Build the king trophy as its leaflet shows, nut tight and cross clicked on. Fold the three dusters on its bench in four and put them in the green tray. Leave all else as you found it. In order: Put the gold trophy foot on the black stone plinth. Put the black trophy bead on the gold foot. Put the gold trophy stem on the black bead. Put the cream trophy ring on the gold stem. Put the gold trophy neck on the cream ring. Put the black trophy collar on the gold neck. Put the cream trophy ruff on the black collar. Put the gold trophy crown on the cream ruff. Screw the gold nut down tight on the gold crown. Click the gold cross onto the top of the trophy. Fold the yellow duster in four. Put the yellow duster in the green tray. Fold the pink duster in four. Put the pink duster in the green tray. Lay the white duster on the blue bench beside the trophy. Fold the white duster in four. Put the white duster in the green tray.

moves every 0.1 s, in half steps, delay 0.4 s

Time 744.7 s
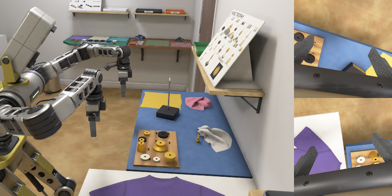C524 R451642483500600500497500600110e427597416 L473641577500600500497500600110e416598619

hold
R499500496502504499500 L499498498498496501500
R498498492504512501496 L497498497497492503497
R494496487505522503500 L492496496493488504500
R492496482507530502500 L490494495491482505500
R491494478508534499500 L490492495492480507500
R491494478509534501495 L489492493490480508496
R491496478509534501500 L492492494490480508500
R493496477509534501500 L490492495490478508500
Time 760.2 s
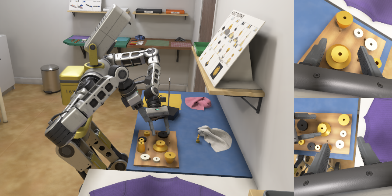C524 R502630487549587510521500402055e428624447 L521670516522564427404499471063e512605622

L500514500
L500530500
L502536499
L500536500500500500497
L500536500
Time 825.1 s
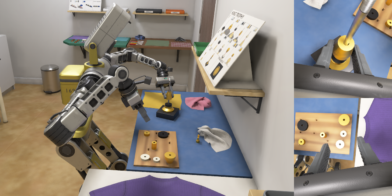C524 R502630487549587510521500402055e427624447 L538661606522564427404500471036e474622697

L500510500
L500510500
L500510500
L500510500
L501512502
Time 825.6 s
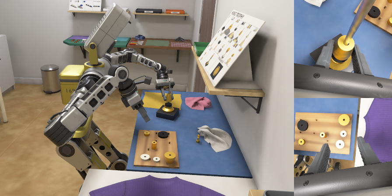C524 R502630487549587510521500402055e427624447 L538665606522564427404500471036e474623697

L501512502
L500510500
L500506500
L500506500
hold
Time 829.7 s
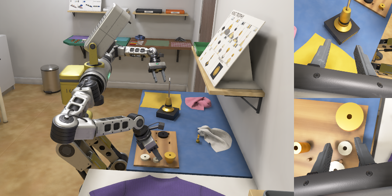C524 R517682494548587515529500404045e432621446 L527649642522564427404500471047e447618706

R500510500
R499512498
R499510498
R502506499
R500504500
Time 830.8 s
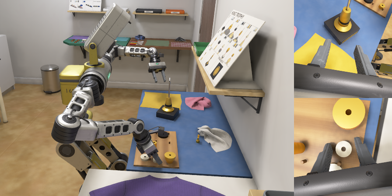C524 R517687493548586515529500404045e433620446 L527649642522564427404500471047e447618706

R500502500500500500493
hold
R499502503500500500493
hold
R500502500501500502493
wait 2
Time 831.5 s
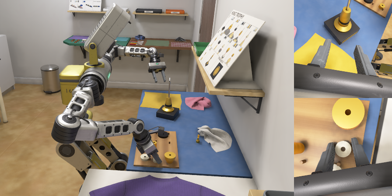C524 R517687493548586514529500404031e433621446 L527649642522564427404500471047e447618706

hold
R500480500
R500454500
R501428504499498498500
R504416511
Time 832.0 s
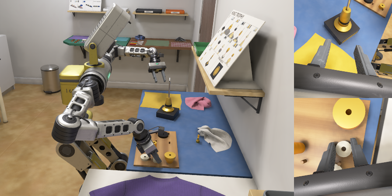C524 R517687494548587514529500404030e433620446 L527649642522564427404500471047e447618706

R507414527500496500500
R509420546501494502500
R511428560500494500500
R512434568500492500500
R513438572500492500500
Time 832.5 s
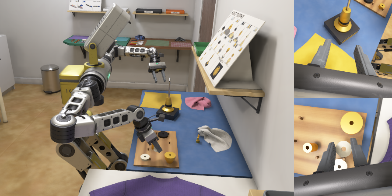C524 R518668496548586515530500405030e432620446 L527649642522564427404500471047e447618706

R513442573500492500500e580458512
R513442573500492500500
R513440573500490500500
R511442574501490502500
R513442573502492499500
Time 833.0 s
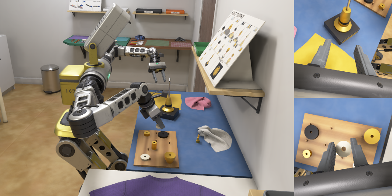C524 R521650515547587518537500407030e452613447 L527649642522564427404500471047e447618706

R513442573502492499500
R513442573502492499500
R515446577500492500500
R516452581500492500500e555448560
R515464585500492500500e551452566
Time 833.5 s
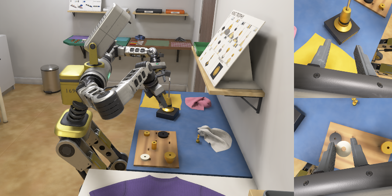C524 R524632537544587522545500411030e473599457 L527649642522564427404500471047e447618706

R516474589501492497500e550462570
R520484592501492497500e549470574
R521492592502494499500
R521500592500494500500
R520500592500494500500
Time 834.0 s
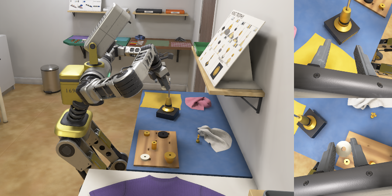C524 R528622558543587525551500414030e488586475 L527649642522564427404500471047e447618706

R520500592502494499500
R520500592502494499500
R521500592501494497500
R521500590501494497500
R518504582500496500500
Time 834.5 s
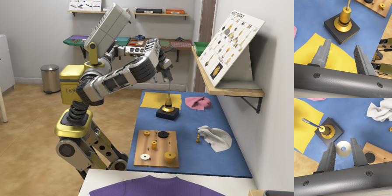C524 R534621583541587528556500417030e500581497 L527649642522564427404500471047e447617706

R516510568500496500500e505502566
R510520543
R504526518
R501518504
R502506499
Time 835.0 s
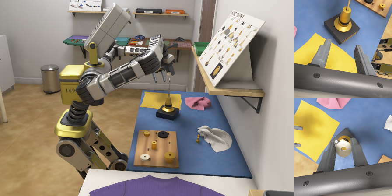C524 R539623608540587529560500420030e504582520 L527649642522564427404500471047e447618706

hold
hold
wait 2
R500502500
R498504501
R498506501
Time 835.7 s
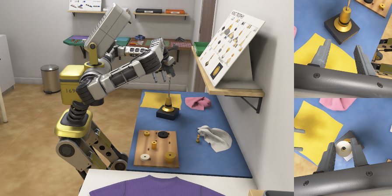C524 R539626609540587530560500420030e505583522 L527649642522564427404500471047e447618706

R500508500
R500510500
R500508500
R500508500
R500508500
R500508500
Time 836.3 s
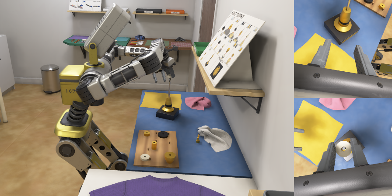C524 R539628609540587530560500420030e505584521 L527649642522564427404500471047e447618706

R500508500
R500508500
R500506500
R500504500
R500504500
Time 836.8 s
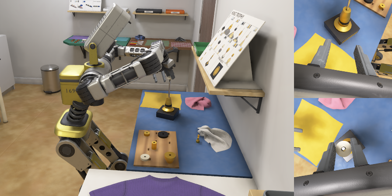C524 R539630609540587530560500420030e505584521 L527649642522564427404500471047e447618706

hold
hold
hold
R500500500
R501504502
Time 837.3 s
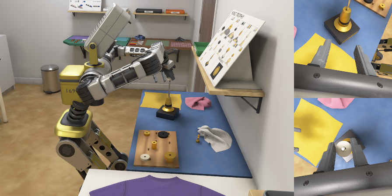C524 R539632609540587530560500420030e506585521 L527649642522564427404500471047e447618706

R499506503
R498508501
R500508500
R502508499
R500508500
R500508500
R500508500
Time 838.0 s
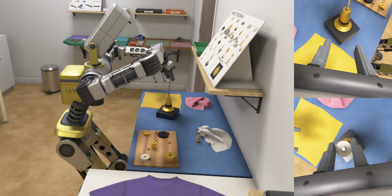C524 R539633609540587530560500420030e506585522 L527649642522564427404500471047e447618706

R500508500
R500510500
R500510500
R500510500
R500510500
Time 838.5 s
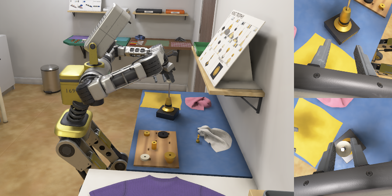C524 R539636609540587530560500420030e506586522 L527649642522564427404500471047e447618706

R500512500
R500512500
R500512500
R500512500
R500512500
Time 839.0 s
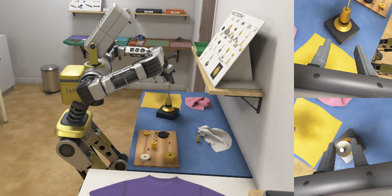C524 R539638609540587530560500420030e507588521 L527649642522564427404500471047e447618706

R500510500
R500510500
R500510500
R500512500
R500512500
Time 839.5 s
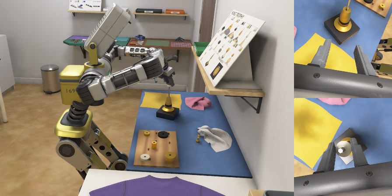C524 R539641609540587530560500420030e507589522 L527649642522564427404500471047e447618706

R500510500
R500510500
R500512500
R500512500
R498512501
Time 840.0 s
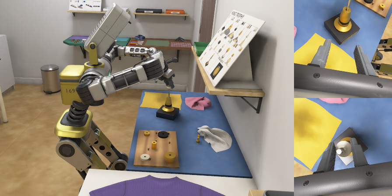C524 R539645609540587530560500420030e508590522 L527649642522564427404500471047e447618706

R498512501
R500510500
R500510500
R500512500
R500512500
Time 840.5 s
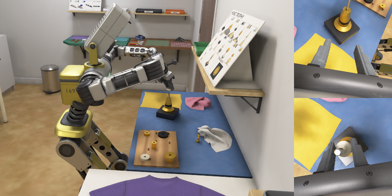C524 R539648609540587530560500420030e508592522 L527649642522564427404500471047e447618706

R500510500
R500510500
R500512500
R500512500
R500512500
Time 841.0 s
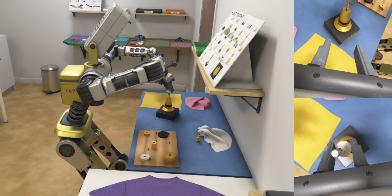C524 R539651609540587530560500420030e509593522 L527649642522564427404500471047e447618706

R500510500
R500510500
R500512500
R500512500
R500512500
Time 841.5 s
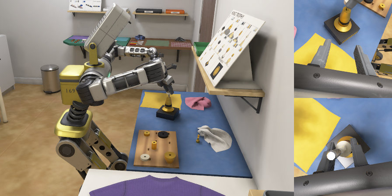C524 R539654609540587530560500420030e509594522 L527649642522564427404500471047e447618706

R500512500
R500510500
R500510500
R500508500
R500506500
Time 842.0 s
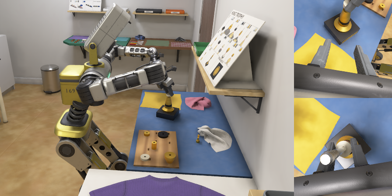C524 R539657609540587530560500420030e510596522 L527649642522564427404500471047e447618706

hold
hold
R500500500500500500512
hold
hold
